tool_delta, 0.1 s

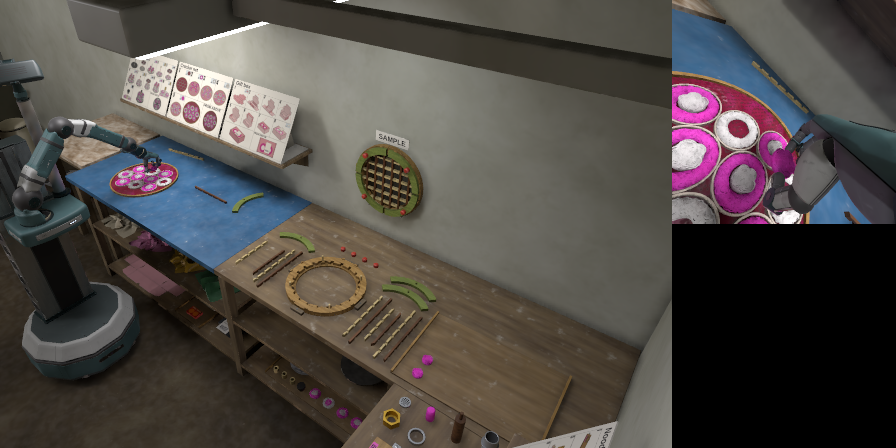R -1010 1327 2332, 0 100 0, 56 0 83, 21, tips 17 22 106, 17 71 108, 7 45 63. Base. Camera 1393, -1 59 81, 100 1 0

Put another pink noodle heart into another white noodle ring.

R540524508499501494485t500505499i500494498m500500500 B500500500
